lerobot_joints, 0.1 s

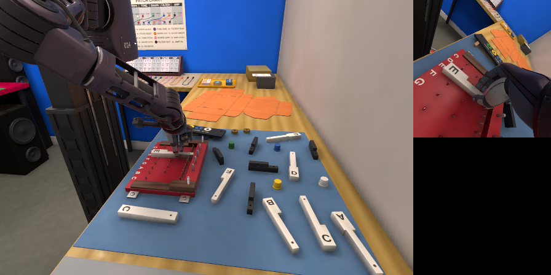R joints 78 72 -122 114 112 -32 -77, 316 -212 38, 1 1 -100, -3 100 1, 13, tips 13 26 105, 20 51 106, 5 51 106, -9 36 47, -18 35 43. Torso joints 712. Base. Camera 487 -765 374, -13 88 -46, 99 14 -2
{"j1.pos": 78.1, "j2.pos": 72.2, "j3.pos": -121.9, "j4.pos": 113.9, "j5.pos": 112.3, "j6.pos": -31.6, "j7.pos": -76.9, "grip.pos": 16, "thumb_x.pos": 12.9, "thumb_y.pos": 25.9, "thumb_z.pos": 104.7, "index_x.pos": 19.9, "index_y.pos": 51.3, "index_z.pos": 105.6, "middle_x.pos": 5.3, "middle_y.pos": 51.0, "middle_z.pos": 105.9, "ring_x.pos": -8.7, "ring_y.pos": 36.2, "ring_z.pos": 47.2, "little_x.pos": -18.2, "little_y.pos": 35.1, "little_z.pos": 42.8, "t1.pos": 711.6, "forward.pos": 0.0, "left.pos": 0.0, "turn_left.pos": 0.0}

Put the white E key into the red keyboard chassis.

{"j1.pos": 78.8, "j2.pos": 72.8, "j3.pos": -121.8, "j4.pos": 114.7, "j5.pos": 111.8, "j6.pos": -32.2, "j7.pos": -76.0, "grip.pos": 23, "thumb_x.pos": 12.9, "thumb_y.pos": 23.9, "thumb_z.pos": 104.7, "index_x.pos": 20.0, "index_y.pos": 55.4, "index_z.pos": 106.1, "middle_x.pos": 5.3, "middle_y.pos": 56.0, "middle_z.pos": 105.9, "ring_x.pos": -8.7, "ring_y.pos": 36.2, "ring_z.pos": 48.2, "little_x.pos": -18.2, "little_y.pos": 35.1, "little_z.pos": 43.8, "t1.pos": 711.6, "forward.pos": -0.1, "left.pos": -0.1, "turn_left.pos": 0.0}
